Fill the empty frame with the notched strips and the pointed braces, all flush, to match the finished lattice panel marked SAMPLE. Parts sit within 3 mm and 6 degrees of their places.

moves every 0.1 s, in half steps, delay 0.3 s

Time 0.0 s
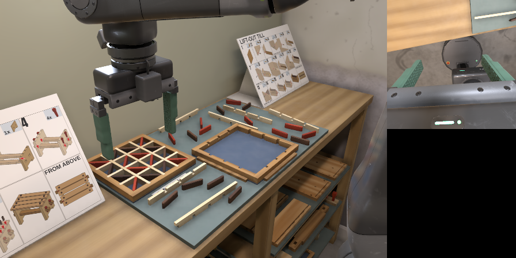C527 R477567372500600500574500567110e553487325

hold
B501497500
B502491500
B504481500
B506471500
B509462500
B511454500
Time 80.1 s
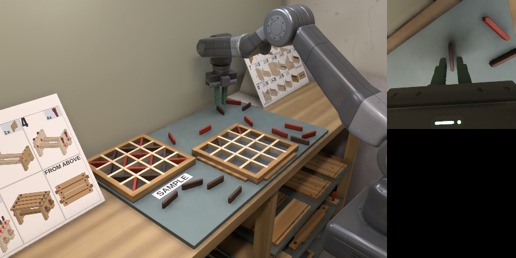C527 R524632561500600500593500537018e561541482

R501508497
R501502497
hold
R502498499500500500482
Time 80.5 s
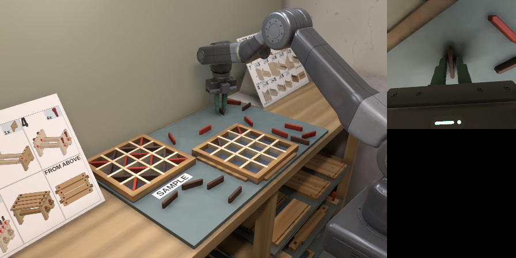C527 R524638561500600500593500537018e561544483

hold
hold
hold
hold
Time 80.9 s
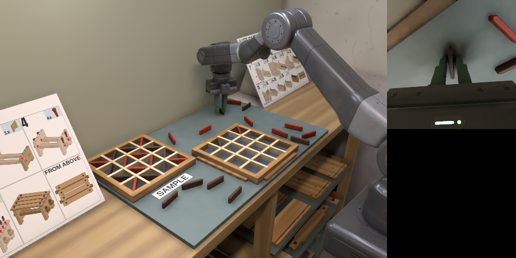C527 R524638561500600500593500537018e561544483

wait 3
R501468497
R503438493
R513434471503504501500
R525454445500506500500
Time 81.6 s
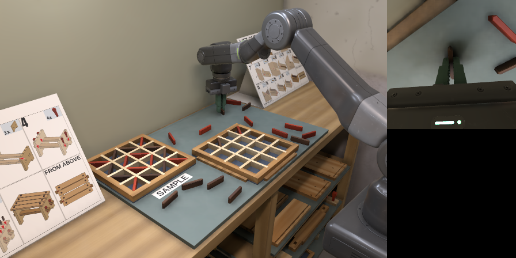C527 R524638561500600499593500537007e561544483

R536472420500508500500
R544486406499510498500
R549494399499512498500
R551498398500512500500
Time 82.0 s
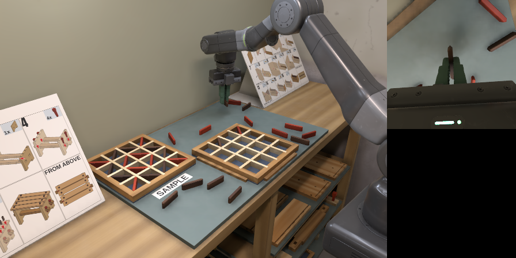C527 R528626553500600500594500535007e564533477

R549498399498512501500
R549498399497512499500
R550500400499512498500
R550500400500512500500
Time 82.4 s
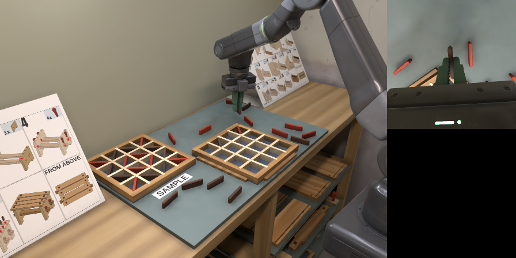C527 R538625532500600501596500526007e571516464

R548500401500512500500
R544504406499512498500
R537512422497514499500
R530520440498512501500
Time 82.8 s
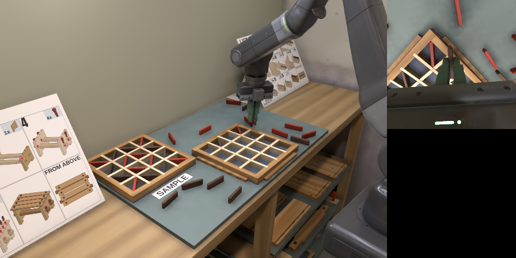C527 R549625510500600500598500517007e579505451

R521524462500510500500
R511522479500508500500
R504514491
hold
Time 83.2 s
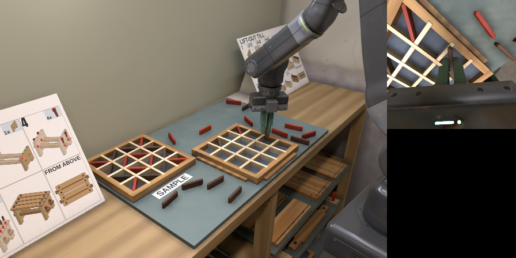C527 R556629495500600500600500508007e583499443

hold
hold
R500502500
R500508500
R500516500
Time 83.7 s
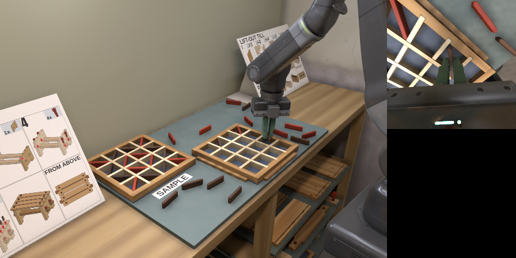C527 R557631494500600500600500506007e582499443

R502520499
R501522497
R501522497
R502514499
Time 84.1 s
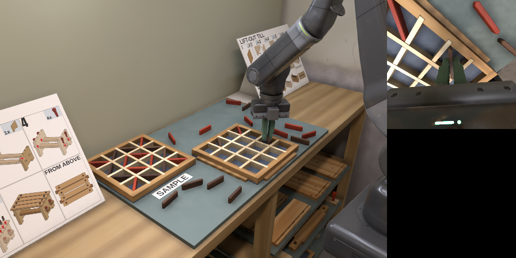C527 R556634494500600500600500506007e581500444

hold
R502502499
hold
R502500499
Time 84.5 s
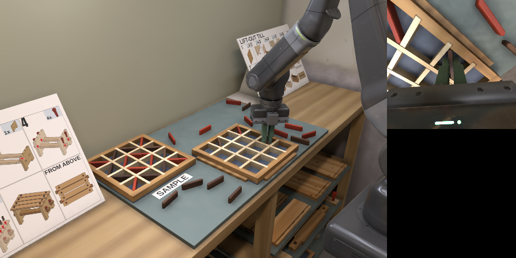C527 R556637494500600500600500506007e579502446

hold
hold
hold
R502500499500500500511
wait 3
R500496500
R502474499
R500450500
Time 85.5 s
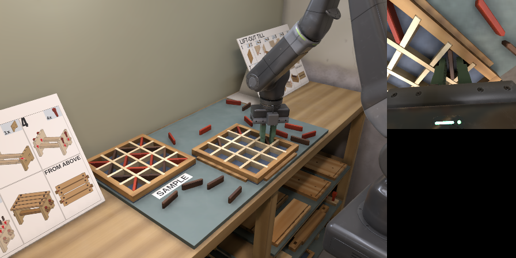C527 R557637494500600500600500506018e579502447

R498444515500498500500
R491454540500494500500
R487470568500490500500
R483484585500488500500
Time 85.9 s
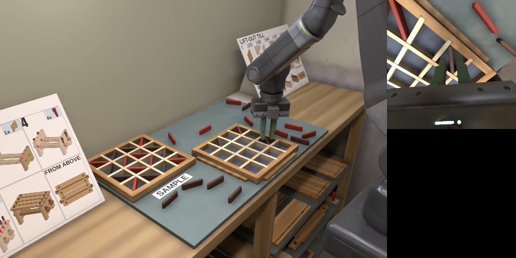C527 R556630494500600500600500506018e582500444

R481494593500486500500
R480498596502486499500
R483502592502486499500
R484504582501486502500
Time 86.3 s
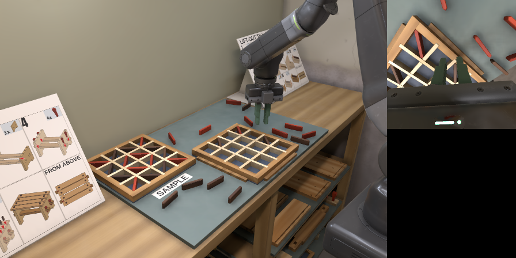C527 R553625510500600499599500513018e582501448

R487508568501486502500
R489512556502488499500
R494516536502490499500
R497518518501492502500
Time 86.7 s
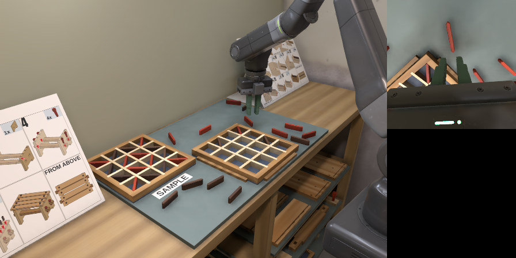C527 R549626529500600499597500524018e578510460

R499512505501494502500
hold
hold
R501514495
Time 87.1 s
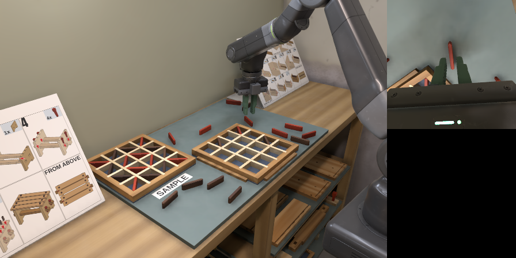C527 R548629536500600500595500531018e576515466

R503530493
R501536495
R501530497
R499518498
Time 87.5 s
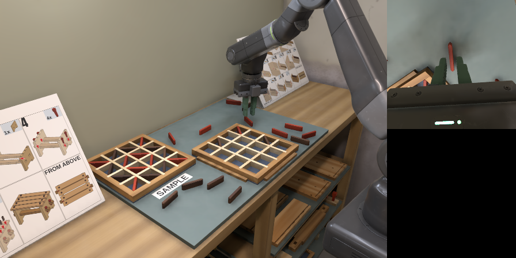C527 R548632536500600500595500532018e575516467

R501510497
hold
hold
R502498499500500500482
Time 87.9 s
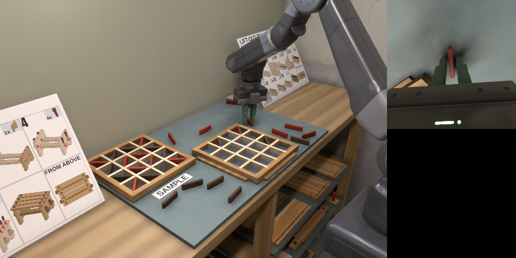C527 R548638535500600500595500532018e573519469

hold
hold
R499498498
hold
hold
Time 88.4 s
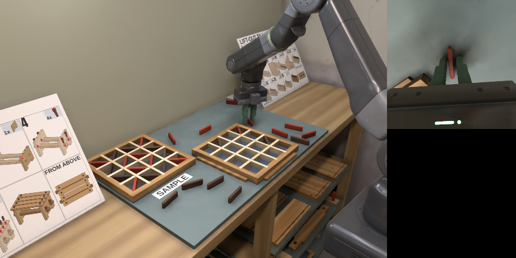C527 R548638535500600500595500532010e573519470

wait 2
R501468497
R500438493
R502436468500502500500
R501454439500506500500
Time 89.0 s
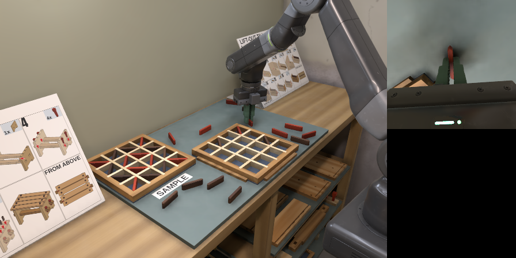C527 R548638535500600500595500532007e573519470

R500472409500510500500
R499486393500512500500
R500494386500514500500
R500498386499514498500
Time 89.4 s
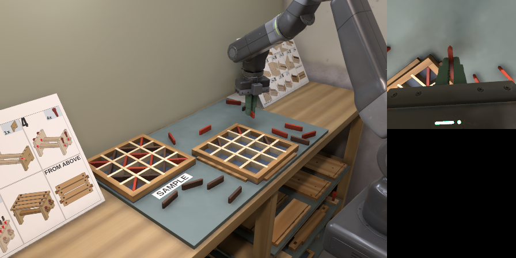C527 R548626527500600500596500529007e577511461

R500502391499514498500
R500506395498514501500
R502512410498514501500
R502518429498514501500
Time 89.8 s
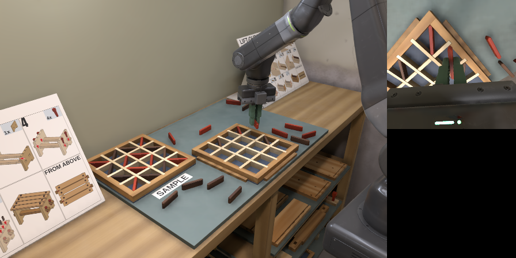C527 R548625503500600501598499519007e580502447

R501524455498512501500
R500522477500508500500
R500514493
R501504497
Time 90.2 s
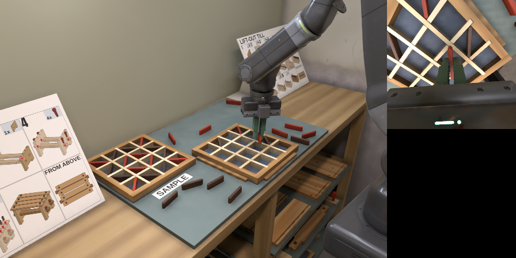C527 R548628485500600500600500508007e581498437

hold
hold
R502504499
R500510500
R500516500
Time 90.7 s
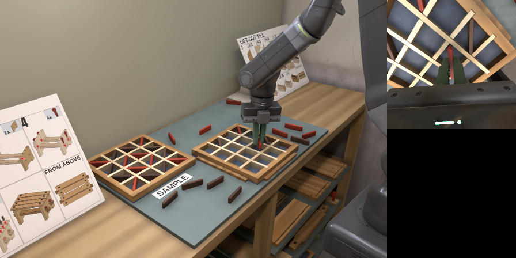C527 R547631484500600500600500506007e579499437

R502518499
R502522499
R502524499
R502516499
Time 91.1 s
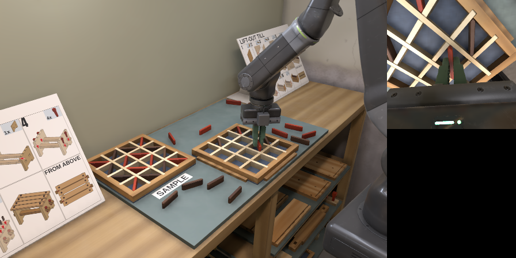C527 R547633484500600500600500506007e577500438

hold
hold
R502498499
hold
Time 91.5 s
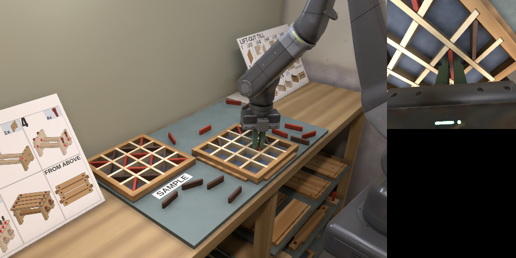C527 R547637484500600500600500506007e575501440

hold
hold
R502500499500500500511
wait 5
R500488500
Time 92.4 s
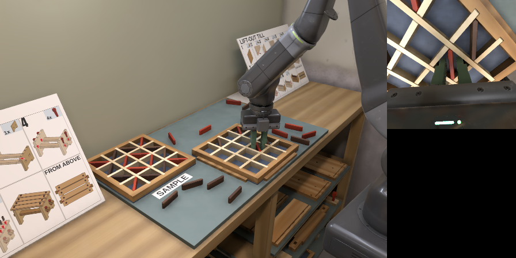C527 R548637484500600500600500506018e575501440

R499462498
R508444505500496500500
R526446520500486500500
R542462540500474500500
R557478557500466500500
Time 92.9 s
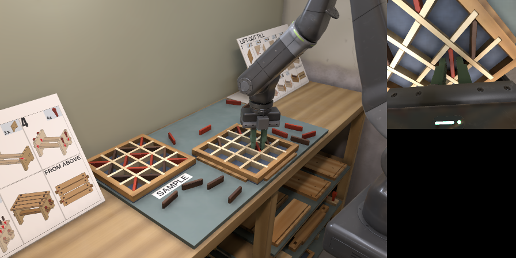C527 R547634484500600500600500506018e577500439

R568490567500462500500
R572496569500460500500
R572498569500460500500
R571500567502460499500
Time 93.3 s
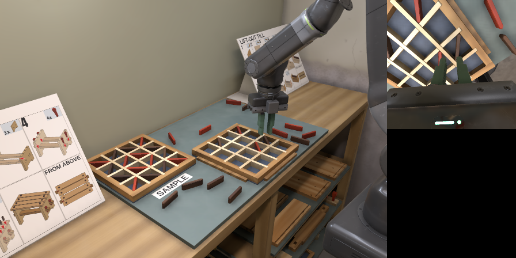C527 R555625492500600500597500523018e585497438

R569500568502460499500
R566502563502460499500
R559506556500460500500
R548512546500460500500
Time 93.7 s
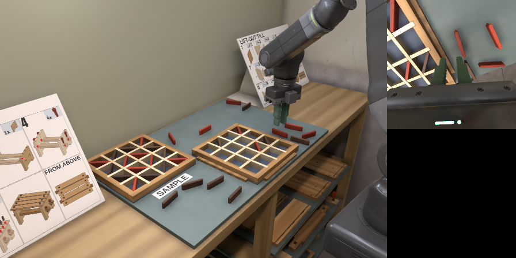C527 R570625507500600500586500550018e590499447

R535516535502462499500
R520518518502466499500
R509514507502474499500
R503506501
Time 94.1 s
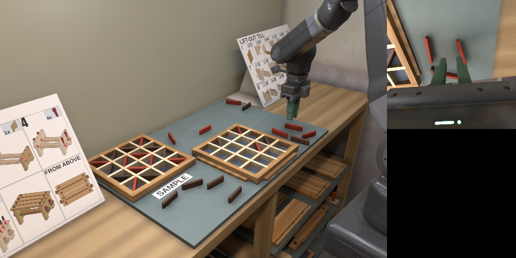C527 R583627520500600499568501574018e594502456

hold
hold
hold
R501516497501498502500
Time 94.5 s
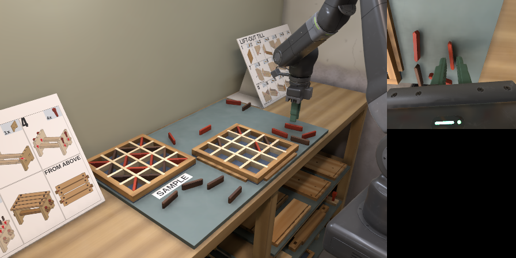C527 R586630523500600500553500585018e594504459

R502532496501496502500
R502536496
R501528497
R501518497
R501508497
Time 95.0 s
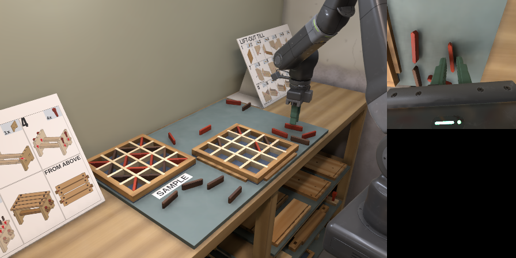C527 R586633522500600500552500586018e594505461

R501502497
hold
R499500498500500500482
hold
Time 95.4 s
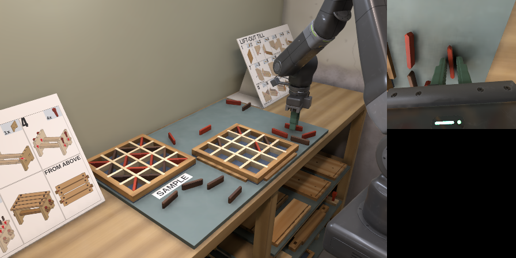C527 R586638522500600500551500586018e593507464

hold
hold
hold
hold
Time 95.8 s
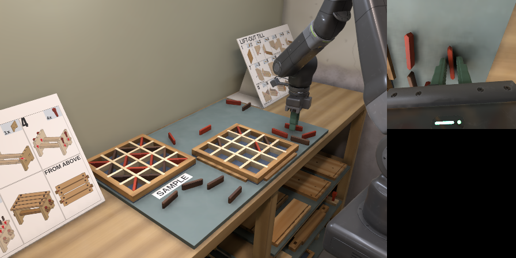C527 R586638522500600500551500586009e592507464

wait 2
R501468497
R499440494500498500500
R490436476500492500500
R478454455500486500500
R467472433500478500500
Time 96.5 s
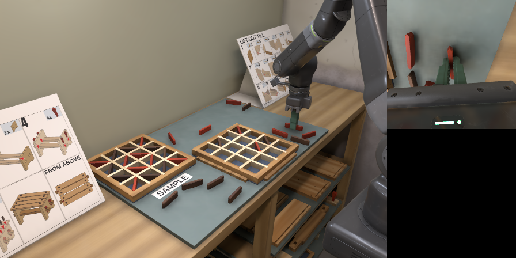C527 R586636522500600500551500586007e593506463

R458486418500472500500
R455494413500468500500
R457500412500468500500
R459504415498468501500
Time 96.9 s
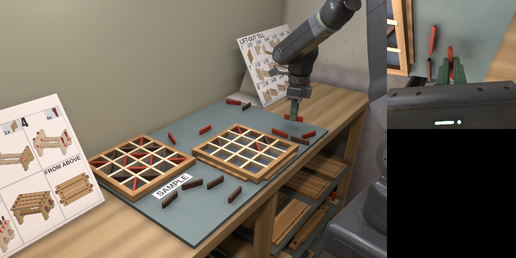C527 R582626514500600500542500591007e594499451

R461508423498468501500
R469514440498470501500
R477520453500470500500
R487522470500474500500
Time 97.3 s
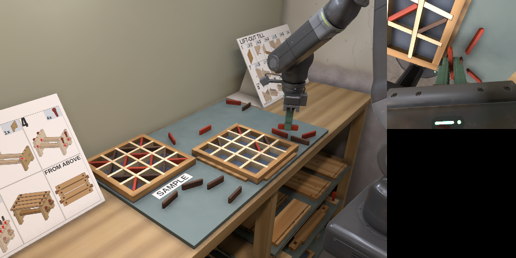C527 R572626495500600501520499598007e592495440

R494520485500482500500
R497510495
R501502497498498501500
hold
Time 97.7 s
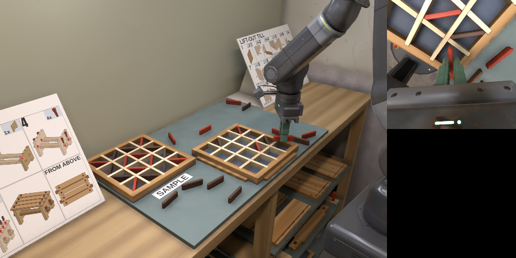C527 R567630485500600500498500600007e589495437

hold
R500506500
R500512500
R500516500
